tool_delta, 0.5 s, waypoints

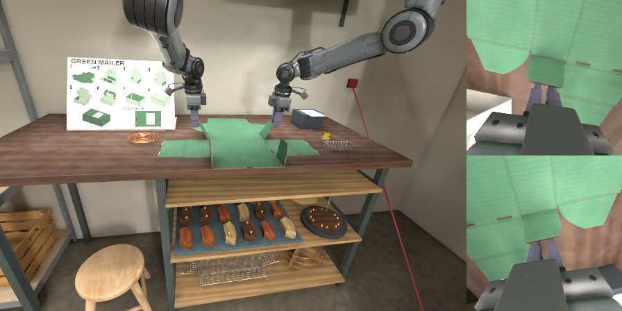R 193 274 909, -6 99 11, -16 -12 98, 14. L -135 274 857, 2 99 12, 15 11 -98, 14. Base. Camera 336, 2 43 90, 100 -6 0

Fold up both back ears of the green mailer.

R572500514514517502500 L572500514487516499500
